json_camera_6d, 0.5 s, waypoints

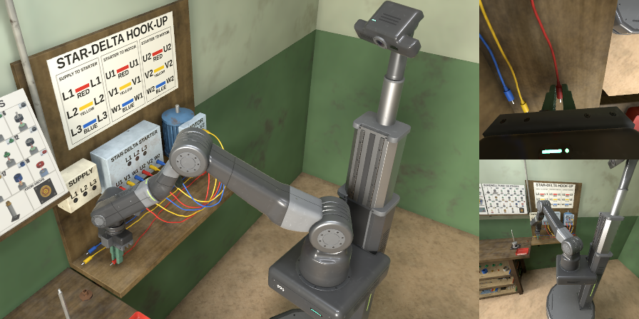R -400 323 1531, -6 86 50, 82 33 -46, 11. Base. Camera 1903, 0 -82 -57
{"arm": {"position": [-0.400, 0.323, 1.531], "rotation": [0.565, -0.379, 0.732, 0.822, 0.329, -0.465], "gripper": 0.011}, "base": [0.000, 0.000, 0.000]}

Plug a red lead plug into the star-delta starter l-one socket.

{"arm": {"position": [-0.362, 0.192, 1.404], "rotation": [0.899, -0.061, 0.434, 0.396, 0.539, -0.744], "gripper": 0.000}, "base": [0.000, 0.000, 0.000]}
